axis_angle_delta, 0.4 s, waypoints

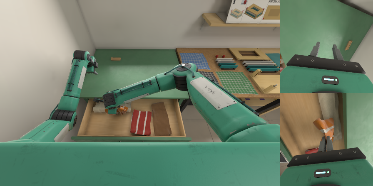R 468 177 833, 29 13 -95, 96 -1 29, 4. L 759 346 909, 42 -1 -91, 91 -1 42, 45. Base. Head 0 55. Camera 128 2 1502, 57 0 -82, 0 -100 0

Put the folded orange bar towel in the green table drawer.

right position: -9.7 0.0 -8.6; rotation: 0.67 0.67 0.33 0.5; gripper: 0.4
left position: 0.0 0.0 0.0
base: 0.0 0.0 0.0
